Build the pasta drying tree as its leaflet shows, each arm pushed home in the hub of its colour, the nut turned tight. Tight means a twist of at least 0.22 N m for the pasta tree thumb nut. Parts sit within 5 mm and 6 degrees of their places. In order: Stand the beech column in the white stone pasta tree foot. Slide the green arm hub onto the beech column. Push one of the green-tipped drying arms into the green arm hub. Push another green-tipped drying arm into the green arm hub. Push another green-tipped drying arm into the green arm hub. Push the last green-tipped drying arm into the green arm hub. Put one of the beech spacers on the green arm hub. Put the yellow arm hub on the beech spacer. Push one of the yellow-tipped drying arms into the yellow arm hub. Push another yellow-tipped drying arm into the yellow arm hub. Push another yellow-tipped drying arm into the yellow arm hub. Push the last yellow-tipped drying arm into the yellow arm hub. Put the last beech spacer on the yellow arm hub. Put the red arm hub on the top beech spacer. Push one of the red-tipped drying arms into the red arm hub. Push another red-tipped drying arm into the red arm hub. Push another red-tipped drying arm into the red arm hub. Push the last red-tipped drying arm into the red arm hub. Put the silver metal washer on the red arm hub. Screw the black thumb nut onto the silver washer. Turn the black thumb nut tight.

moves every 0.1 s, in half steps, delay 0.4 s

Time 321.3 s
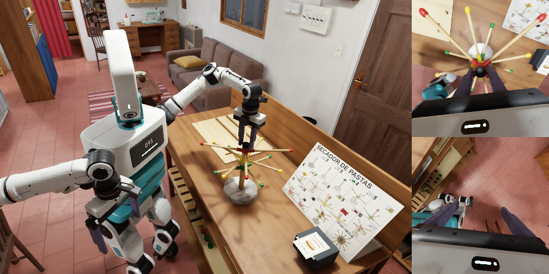C534 R437666368500600500453500412128e365614353 L545664478500600500585500447043e509604543

hold
L500500500500500500493
hold
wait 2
L500500500500500500493
hold
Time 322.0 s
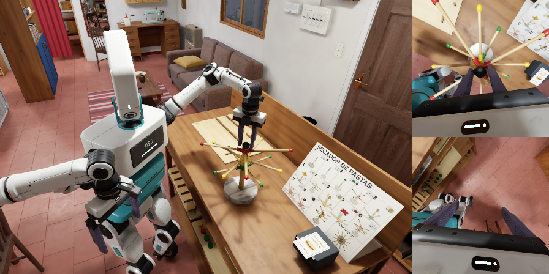C534 R437666368500600500453500412128e365614353 L545664478500600500588500452043e509604543

L500500500
hold
L500500500500528500493
L500500500502574501504
L500500500502604501500e513516502
L500500500501612503500
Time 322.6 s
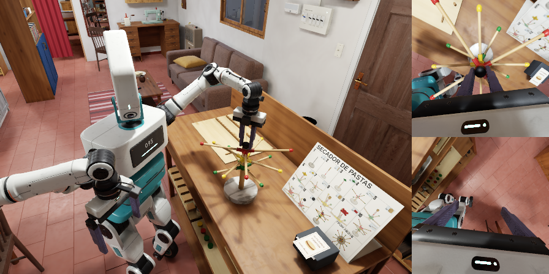C534 R437666368500600500453500412128e365614353 L545664478500600500588500452033e509604543

L500500500501614503500e511518501
L500500500502614501500
L500500500502614501500
L500500500502614501500e509514500
L500500500502614501500
